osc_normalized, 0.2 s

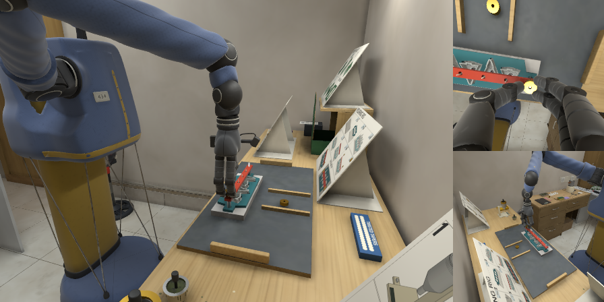R 780 -271 100, 0 0 -100, 10 -99 0, 15, tips 0 -20 176, 15 19 178, -15 18 177. Base. Camera 994 -902 428, -31 90 -31, 95 32 -2

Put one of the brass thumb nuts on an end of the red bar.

[0.009, -0.002, -0.001, 0.000, 0.001, -0.558, 1.00, 0.000, 0.000, 0.000, 0.000, 0.000, 0.000, 0.000, 0.000, 0.000, 0.000, 0.000, 0.000]
